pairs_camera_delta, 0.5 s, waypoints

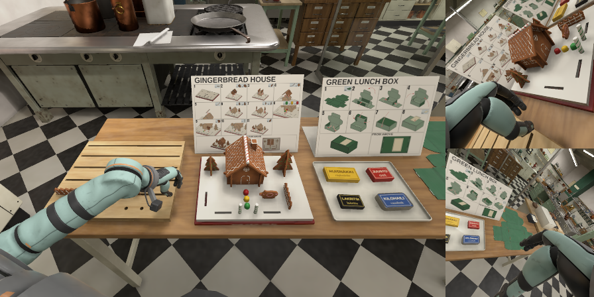R 503 48 239, 1 71 71, 73 -49 48, 81, tips 13 -10 103, 18 89 104, 3 90 105. L -146 122 636, 4 66 75, -51 66 -56, 20, tips 13 -23 104, 17 -56 106, 3 -56 105. Base. Camera 1487, -1 -70 -71

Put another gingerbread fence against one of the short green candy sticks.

R: position x=-1 y=+0 z=+0 rotation rx=+0.0 ry=+0.1 rz=+0.0 thumb thumb_x=+0 thumb_y=+0 thumb_z=+0 | L: position x=-168 y=-6 z=+39 rotation rx=-0.7 ry=-20.3 rz=-20.6 thumb thumb_x=+0 thumb_y=+0 thumb_z=+0 index index_x=+0 index_y=+0 index_z=-1 middle middle_x=+0 middle_y=+0 middle_z=+0 | base forward=+0 left=+0 turn_left=+0.0
